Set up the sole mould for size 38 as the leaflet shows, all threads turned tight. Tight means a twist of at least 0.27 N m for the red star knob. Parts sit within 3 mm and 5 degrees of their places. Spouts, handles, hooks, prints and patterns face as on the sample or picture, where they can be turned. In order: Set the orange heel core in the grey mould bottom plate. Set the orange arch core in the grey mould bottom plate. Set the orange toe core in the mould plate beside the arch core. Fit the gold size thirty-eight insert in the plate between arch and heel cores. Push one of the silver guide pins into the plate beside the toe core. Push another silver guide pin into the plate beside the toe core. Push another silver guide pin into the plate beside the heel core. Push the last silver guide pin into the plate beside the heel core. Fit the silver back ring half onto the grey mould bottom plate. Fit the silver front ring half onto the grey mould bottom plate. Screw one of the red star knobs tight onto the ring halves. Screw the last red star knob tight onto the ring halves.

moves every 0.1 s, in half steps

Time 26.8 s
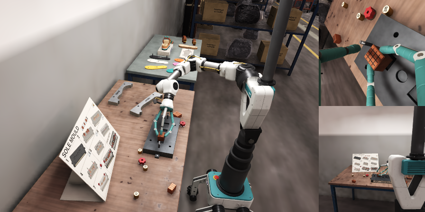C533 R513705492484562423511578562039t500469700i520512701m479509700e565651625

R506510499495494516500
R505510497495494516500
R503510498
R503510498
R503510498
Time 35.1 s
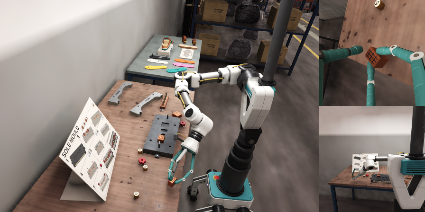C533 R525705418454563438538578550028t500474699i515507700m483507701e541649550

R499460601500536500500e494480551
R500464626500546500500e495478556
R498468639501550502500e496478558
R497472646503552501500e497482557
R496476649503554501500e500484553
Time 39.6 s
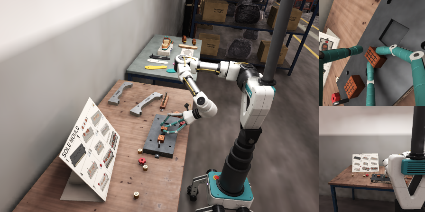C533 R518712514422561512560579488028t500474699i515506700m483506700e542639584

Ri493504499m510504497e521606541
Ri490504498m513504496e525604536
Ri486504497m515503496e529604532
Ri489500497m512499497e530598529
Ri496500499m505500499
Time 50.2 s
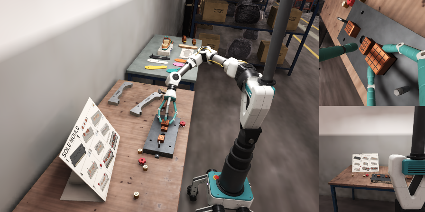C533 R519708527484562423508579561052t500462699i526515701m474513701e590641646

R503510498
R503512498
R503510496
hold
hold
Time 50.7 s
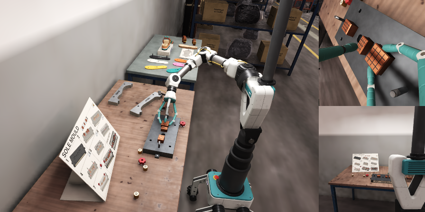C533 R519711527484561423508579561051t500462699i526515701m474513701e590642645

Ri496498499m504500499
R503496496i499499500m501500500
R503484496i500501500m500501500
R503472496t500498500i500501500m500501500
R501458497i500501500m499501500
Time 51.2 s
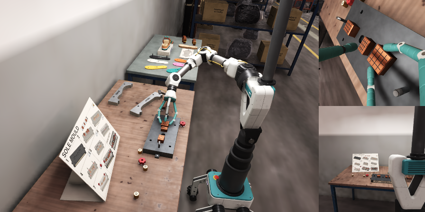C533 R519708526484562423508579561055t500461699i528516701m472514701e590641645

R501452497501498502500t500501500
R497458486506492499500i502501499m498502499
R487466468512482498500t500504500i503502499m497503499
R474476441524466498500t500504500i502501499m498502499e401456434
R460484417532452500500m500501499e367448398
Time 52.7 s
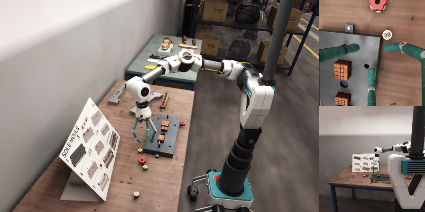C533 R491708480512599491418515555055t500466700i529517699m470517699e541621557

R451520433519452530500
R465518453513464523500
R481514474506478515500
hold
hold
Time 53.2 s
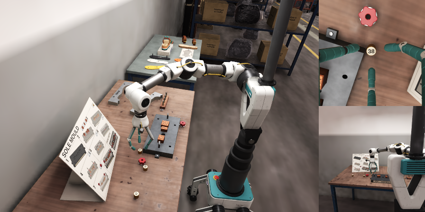C533 R484712473501600500407501537055t500466700i529517699m470517699e543624540

hold
hold
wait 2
R503498501
R503500501
hold
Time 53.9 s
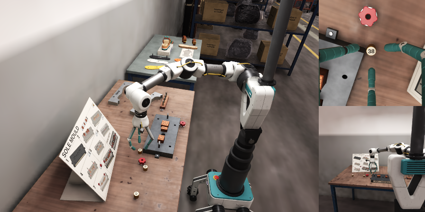C533 R484712473500600499407500537055t500466700i529517699m470517699e543624540

hold
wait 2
R502506499t500506500i496497500m505498500
R503514501t500510500i491495500m509495500
R504528500503498501500t500504499i495497499m506497499
R504534500t500501500i499500500m501500500
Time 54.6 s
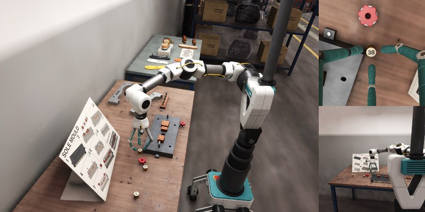C533 R484715473500600500407500537040t500473699i523513699m478513699e543625540

R503534498t500502500i498499500m502499500
R503528498t500505499i495497499m505497499
R503518498t500501500i499499500m501499500
Rt500501500i499499500m501499500
Rt500506499i494496499m506496499
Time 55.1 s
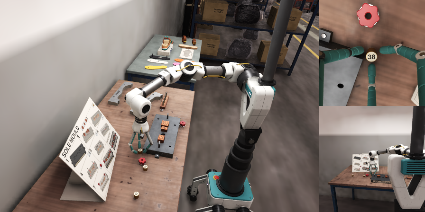C533 R484720473500600501407500537034t500476699i520512699m480511699e542629539

Rt500501500i499499500m501499500
Rt500498501i502501501m498501501
hold
Rt500504501i497499501m503498501
Rt500505500i496498500m504498500
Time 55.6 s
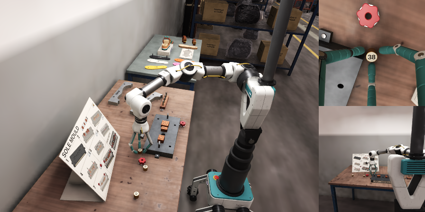C533 R484720473500600501407500537029t500479700i518511700m482510700e542629539

Rt500506500i496497500m505497500
Rt500505500i496497500m505498500
Rt500502499i498499499m503499499
Rt500506498i492496497m508496497
Rt500509497i489494496m511493496
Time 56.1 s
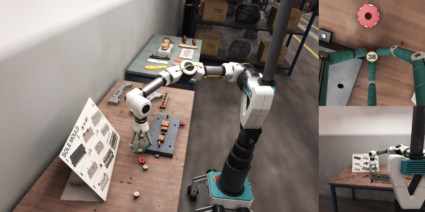C533 R484720473500600501407500537019t500484699i515508699m487508699e542629539

hold
Ri489494496
Rm511493496
Rt500508497i489493496
Ri488493496
Rt500509497
Rm512493495
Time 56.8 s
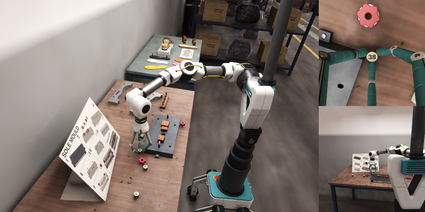C533 R484720473500600501407500537018t500485699i514508699m487508699e542629539

R503494501
R503476501
R502454499i487493495
R502434499i487492495m512492495
R504424500500502500500t500510497m513492495
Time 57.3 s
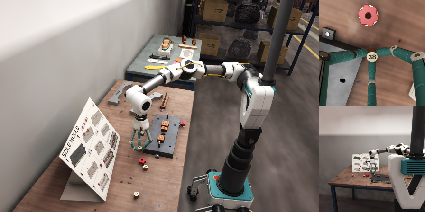C533 R484714473500600500407500537017t500485699i514508699m487507699e543625540

R509428504500510500500i485491494m514491494
R516436512500522500500
R527450524500542500500
R536458532500558500500t500511497e502448549
R546466541500574500500e508440560
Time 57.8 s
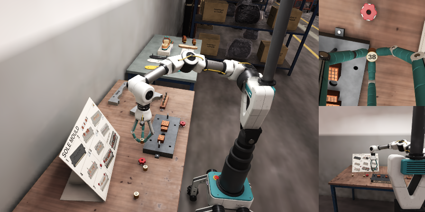C533 R487703476500600500414500551017t500485699i514507699m487507699e543615546

R550472545500582500500
R551476547500586500500
R552480549499588498500
R552486549499588498500
R552488549499590498500
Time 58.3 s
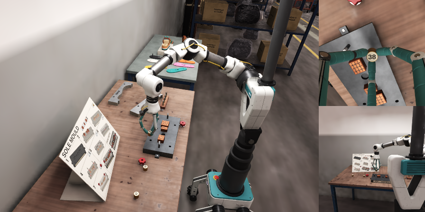C533 R498697487500600500463500593017t500485699i514507699m487507699e546603560

R553492546500588500500e521452546
R553496546500588500500e524450544
R553502546500588500500e522460543
R551510547500588500500e515480551
R550520545499586498500
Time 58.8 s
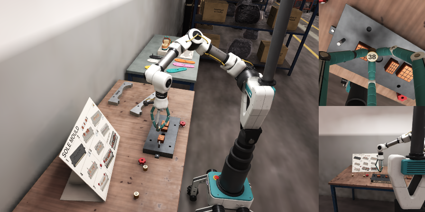C533 R509698497499600500527500596017t500485699i514507699m487507699e551593570

R546530541499578498500e506502547
R538548531500562500500e495522535
R529560523502546499500
R516550512502526499500
hold
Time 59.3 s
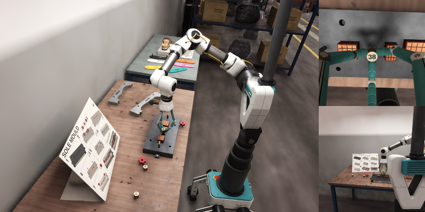C533 R516707504500600500565500576017t500485699i514507699m487507699e551596577

R504506500
hold
hold
hold
R503504496501502502500
R503510494501504502500
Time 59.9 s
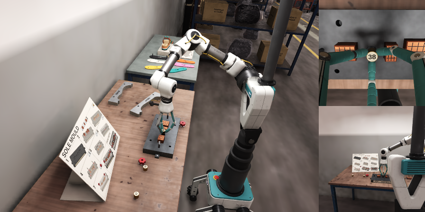C533 R516709504500600500566500575017t500485699i514507699m487507699e550596577

R503514494
R503512496
R501510497
R502508499e493518508
R503508496e491526512
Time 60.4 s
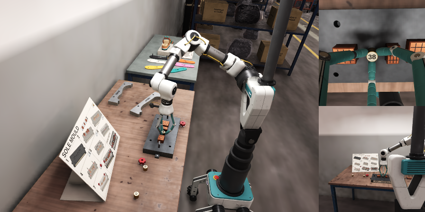C533 R516712504499600500567500574017t500485699i514507699m487507699e549598576

R502508499e491528517
R502506499
hold
hold
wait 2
Rt500505498i492496497m507496497
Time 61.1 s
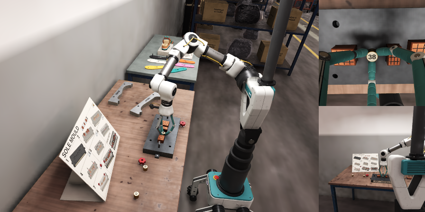C533 R516713504499600500567500574017t500485699i514507699m487507699e548601577

Rt500499500i500500501m500500501
Ri501500500m499500500
Rt500499500i501501500m499501500
Rt500499500i501501499
hold
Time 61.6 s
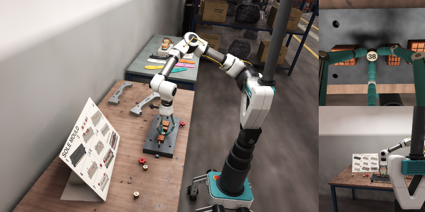C533 R516713504499600500567500574021t500483699i515508699m485508699e548601577

R502490499
R502476499
R502462499
R503452496m499500500
R502450508t500499500i500500501m498501500
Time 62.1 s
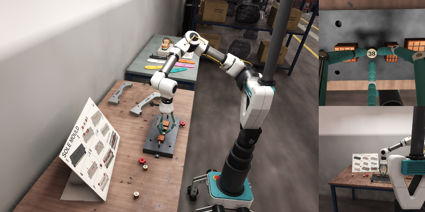C533 R516708504499600500567500574022t500483699i516509699m485509699e550599578

R502454524
R504464555t500499500
R503472590
R505480619e540492604
R505484639i501501500e547508625
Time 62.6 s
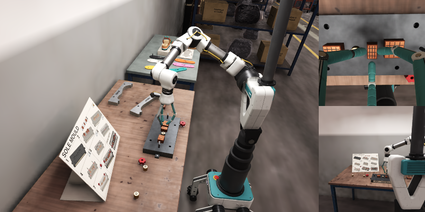C533 R516701517499600500567501574024t500481699i516509700m484509699e555595591

R505486648t500499500e553526635
R505492653e559536634
R505496656e565544629
R505498656e570550621
R505500653502498499500e577546613
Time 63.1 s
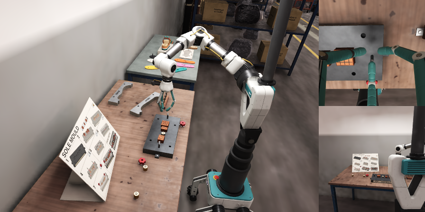C533 R517700550499600499567501574026t500481699i517510700m484509699e568602619

R505506653e580546602
R505508648e576558590
R504510642
R505510623502500499500
R503508595
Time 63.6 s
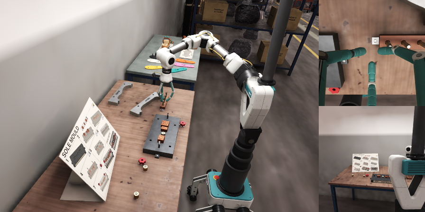C533 R517702581499600499567501575026t500481699i517510700m484509699e584612638

R504506560
hold
hold
hold
hold
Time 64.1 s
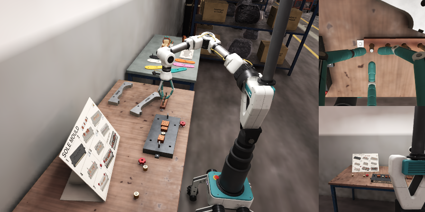C533 R517703589500600500567500575026t500481699i517510700m484509699e588614641

hold
hold
R501496497
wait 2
R501506497t500501500i497498499m502499499
R501520497t500505499i492495498m508496498
R501538497t500501500i498499500m501499500
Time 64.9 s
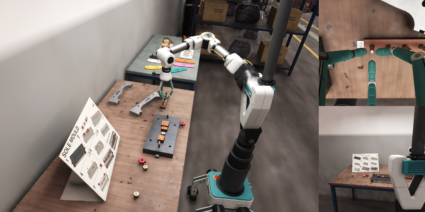C533 R517705589500600500567500575017t500484699i512507698m488507698e588615641

R501548497i502501501m498501501
R501546497500498500500t500498501
R501536497
R502522499
R503510498500500500500
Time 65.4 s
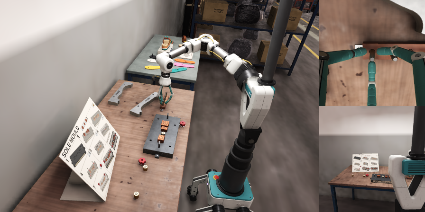C533 R517713589500600500566500575023t500482700i515509700m485509699e586618641

Re499498498
hold
R501496497
R501496497
hold
Rt500505500i496498500m504498500
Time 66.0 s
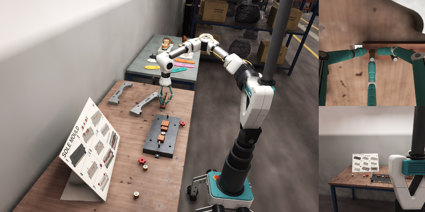C533 R517713589500600500566500575023t500482700i515509700m485509699e586617641

hold
Rt500505500i495497500m504498500
Rt500505500i496497500m504498500
Ri496498500m504498500
Rt500504498i495497498m505497498
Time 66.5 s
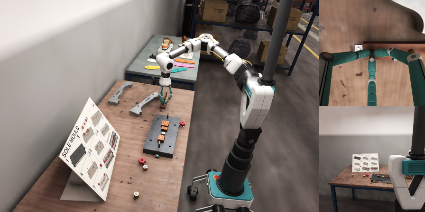C533 R517713589500600500566500575009t500489700i510505700m490506700e586617641

Rt500507497i490494496m509494496
Rt500510496i486492494m513492494
hold
hold
R501480497
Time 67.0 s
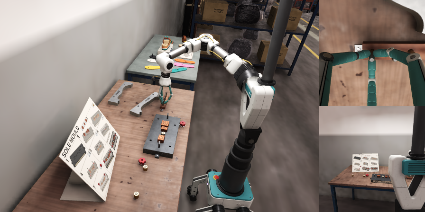C533 R517713589500600500566500575006t500490699i508504699m491505699e586617641

R501464497
R501448497
R504444495
R506448483500496500500
R513458465500492500500
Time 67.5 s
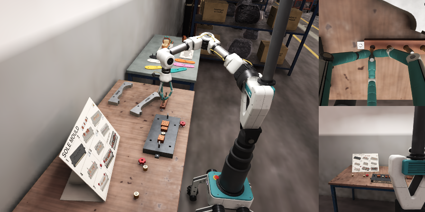C533 R517706589500600500566500575006t500490699i508504699m491505699e587615641

R520468434500484500500
R527476409502478499500e469478474
R534484385502472499500e456476463
R537488374500470500500e449476453
R540494367499468498500e445482451
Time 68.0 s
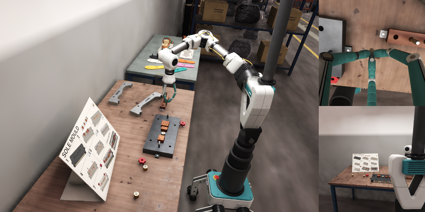C533 R522700570500600501553499585006t500490699i508504699m491505699e580610635

R539498366497468499500e444480444
R539502366498468501500
R540504367500468500500
R539508373500468500500
R537512383499470498500
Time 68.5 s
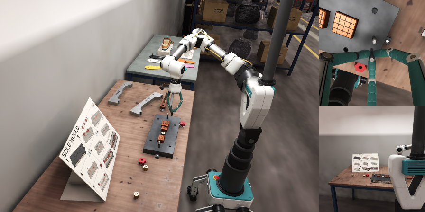C533 R530701542500600501531499595006t500490699i508504699m491505699e566605619

R530514405497478499500
R521514431498484501500e467502454
R512510461
hold
hold
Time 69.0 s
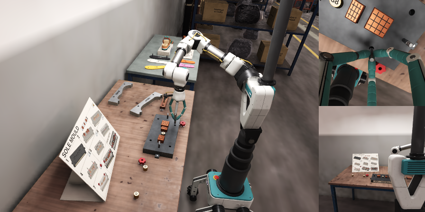C533 R534704528500600500520500598006t500490699i508504699m491505699e559605610

hold
hold
hold
R503506498
R505512497503498501500
R503518498i488492494
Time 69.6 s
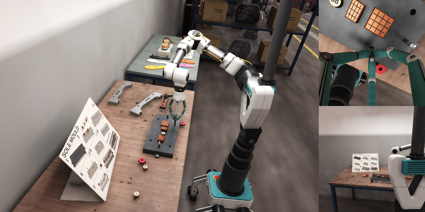C533 R535705528500600500520500598006t500490699i508504699m491505699e559606610

R503518498
R503516498
R503514498
hold
hold
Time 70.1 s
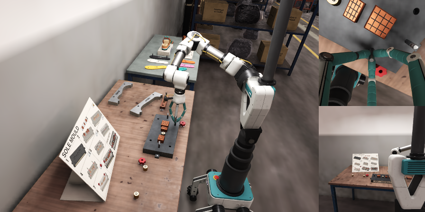C533 R535708528500600501519499598006t500490699i508504699m491505699e558607609

hold
R501500497t500507498i491494497m509495497
R501494497t500502499i497498499m503498499
R501480497t500499500i501500500m499500500
R502466499499500498500t500499500i501501500m499501500
R502458499497500499500t500498500i501501500m499501500
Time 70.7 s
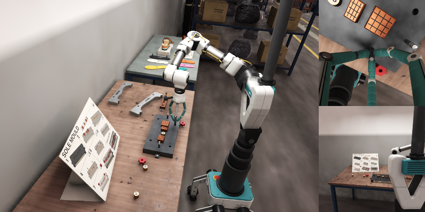C533 R535707528500600501519499598009t500489699i509504699m490506699e559606609

R502462499t500498500i502501500m499501500
R502476499t500497500i503502500m498501500
R501486497t500497500i503502500m497501500
Rm498501500
Ri501501500
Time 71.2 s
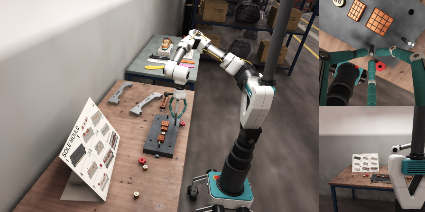C533 R535701528500600500519500598017t500485699i513507699m487507699e560605610

Ri501501500m499501500
hold
Rt500503500i496498500m504498500
R503500496i496498500m503498500
Rt500503500m503498500
Rt500503500i496498500m503498500
R503502498t500503500m503498500
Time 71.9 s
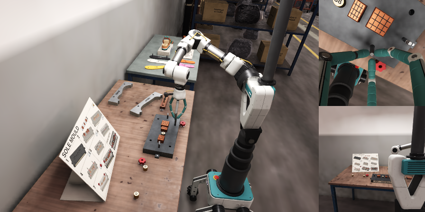C533 R535701528500600500519500598010t500488699i509505699m490506699e560605610

R503508498t500503500i496498500m503498500
R502514499t500503500i496498500m504498500
R502518499t500503500i496498500e498506501
R500520500t500503500i501500500m504498500
R503524501t500505498i492496497m508496497
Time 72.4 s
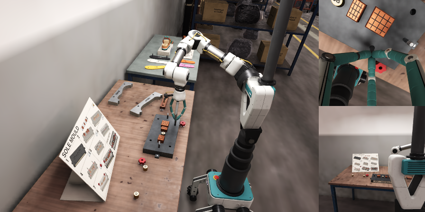C533 R535703528500600500519500598001t500492699i505503699m494503699e559605610

R501530502t500505498i491495497
R503532501i491495497
R502530499m508496497
R502530499
R503534501
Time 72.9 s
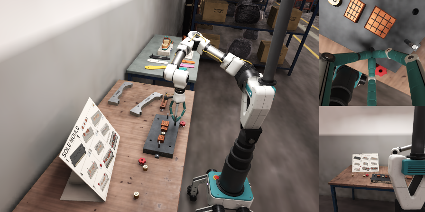C533 R535707528500600500519501598000t500494698i505503699m494503699e559607610

R503532501502500499500
R503524501
R502510499
R502502499
hold
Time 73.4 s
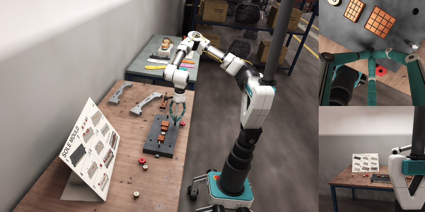C533 R535707529500600500520500598001t500492698i505503698m494503698e559607610

hold
hold
R503502498t500503499i496498499m504498499
R503496496t500499500i499500500m499500500
R501478497i501501500
